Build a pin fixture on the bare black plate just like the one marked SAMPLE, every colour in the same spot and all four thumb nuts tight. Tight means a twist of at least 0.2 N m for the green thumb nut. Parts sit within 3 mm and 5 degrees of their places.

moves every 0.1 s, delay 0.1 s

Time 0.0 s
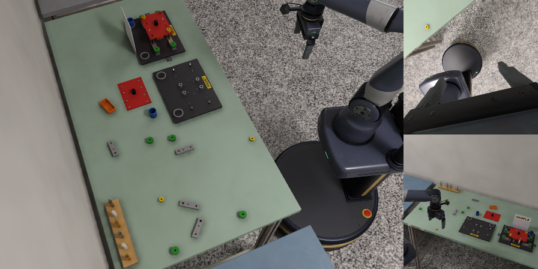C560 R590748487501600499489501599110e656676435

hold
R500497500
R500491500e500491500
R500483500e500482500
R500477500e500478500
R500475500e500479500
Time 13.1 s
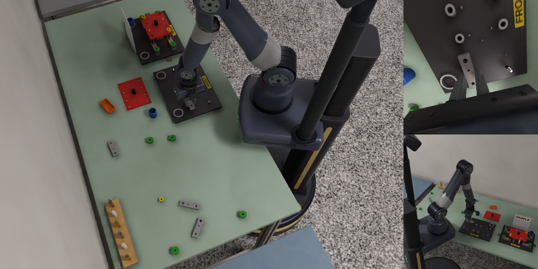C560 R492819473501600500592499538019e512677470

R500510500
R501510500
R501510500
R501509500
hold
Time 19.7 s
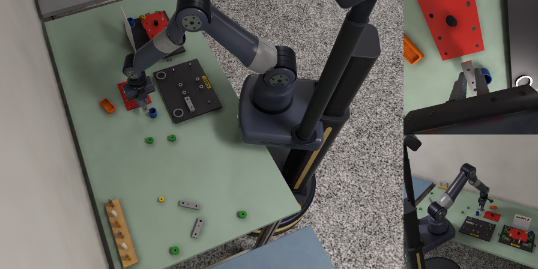C560 R448814474500600500591500542019e500688470

R529495541
R528495541501501500500
R529495542
R529495541500501500500
R529495541
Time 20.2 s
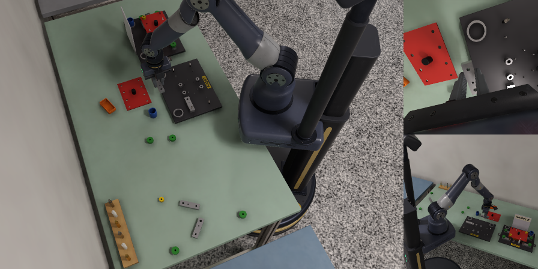C560 R463812497500600499591500540019e508682483

R528497540501501500500
R526500537
R520508529
R513515519500501499500
R507511510
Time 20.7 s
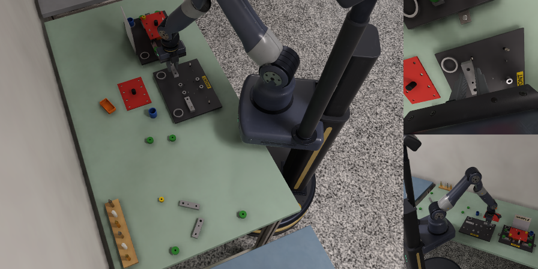C560 R474814514500600500592500540019e513682493

R503503503
hold
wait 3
R500500499
hold
hold
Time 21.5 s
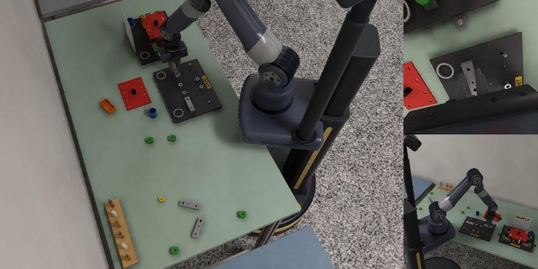C560 R475816515500600500592500539019e513684495

hold
R501501499
R500503498500500499500
R500505499
R500506500
R501504500
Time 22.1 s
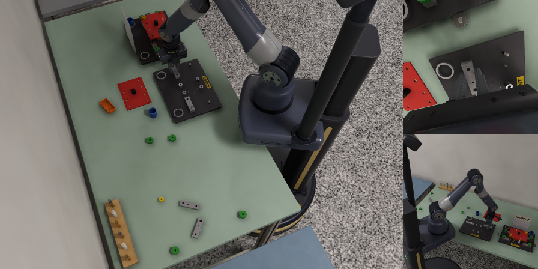C560 R474817515501600500592499539019e511685495

hold
hold
hold
R500504500
R500508500
R501510500
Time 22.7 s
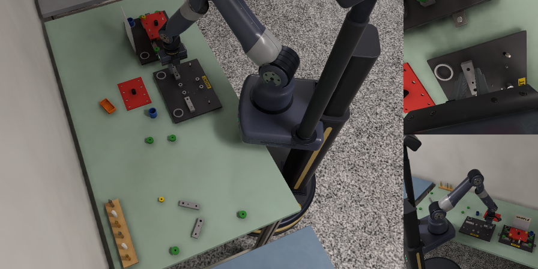C560 R474820515501600500592499539019e510687496

R501509500
R501510500
R501506500
R501502500
R501500500500500500511
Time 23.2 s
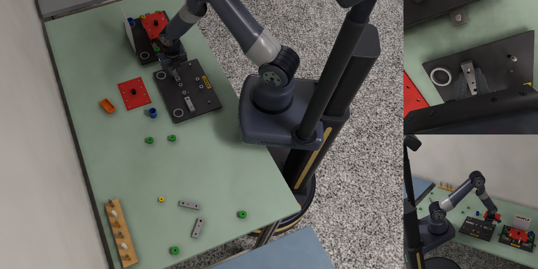C560 R474824515501600499592499539019e508689497

hold
R501499500
hold
hold
hold
